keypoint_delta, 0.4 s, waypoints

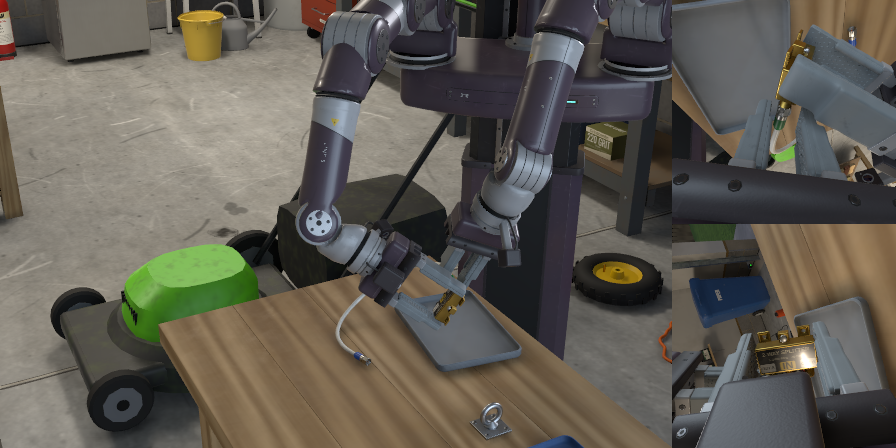R 149 714 1200, 83 53 -18, -54 84 -4, 54. L 165 694 1249, -37 90 24, -93 -36 -7, 25. Camera 818, -1 43 90, 100 2 0

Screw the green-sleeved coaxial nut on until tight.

R501500500494507500504491501 L562552504402378493369431491
